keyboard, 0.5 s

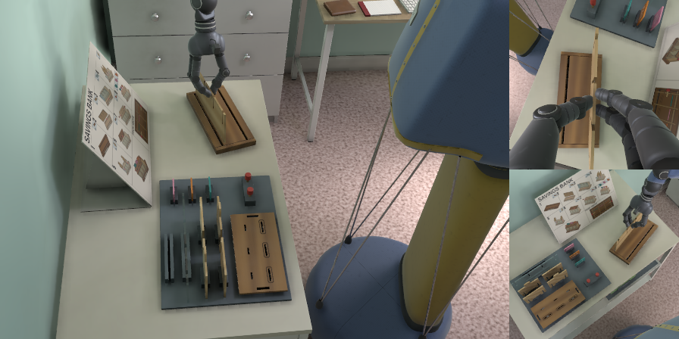R -67 1169 1435, 8 94 -33, -93 -5 -37, 0, tips 0 -11 176, 15 10 177, -15 10 178. Camera 2110, 4 73 69, 100 -6 0

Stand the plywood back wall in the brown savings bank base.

> a4 s1 e1 j1
